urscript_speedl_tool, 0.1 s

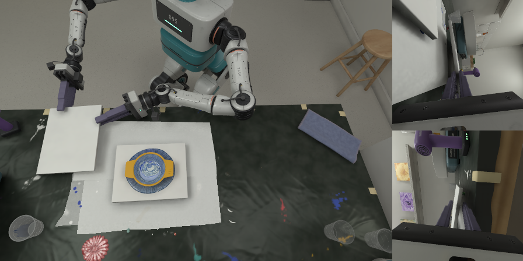R -452 768 427, 3 11 -99, 13 99 11, 30. L -303 752 377, -90 15 -41, -14 -99 -6, 10. Camera 809, 7 90 42, 100 -7 0

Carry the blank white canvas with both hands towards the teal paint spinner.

speedl(in_tool([0.004, 0.000, -0.009, 0.00, 0.00, 0.00]), a=5) # right
rq_move(195) # right
speedl(in_tool([0.000, 0.000, 0.000, 0.00, 0.00, 0.00]), a=5) # left
rq_move(253) # left
